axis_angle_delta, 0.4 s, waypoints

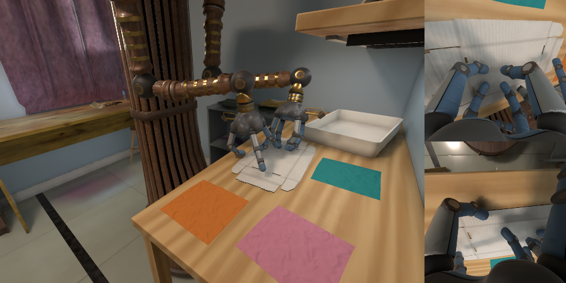R 454 -18 818, 10 11 -99, 68 72 15, 44, tips 0 -32 163, 146 0 158, 0 32 163, -146 0 158. L 536 101 832, 3 -42 -91, 74 -60 30, 43, tips 0 30 179, 33 -1 180, 1 -33 180, -30 0 179. Base. Camera 813 -641 1178, -62 68 -40, 75 66 -4

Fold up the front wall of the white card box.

right position: 1.0 0.0 0.0; rotation: 0.28 -0.83 -0.48 0.5; gripper: 4.4; thumb: 0.0 0.0 0.0; index: 0.0 0.0 0.0; middle: 0.0 0.0 0.0; ring: 0.0 0.0 0.0
left position: 0.9 0.1 -0.5; rotation: 0.01 -0.84 0.55 0.2; gripper: 5.3; thumb: 0.0 0.0 0.0; index: 0.8 0.0 0.2; middle: -0.1 -0.9 0.4; ring: 0.0 0.0 0.0
base: -0.9 0.0 0.0
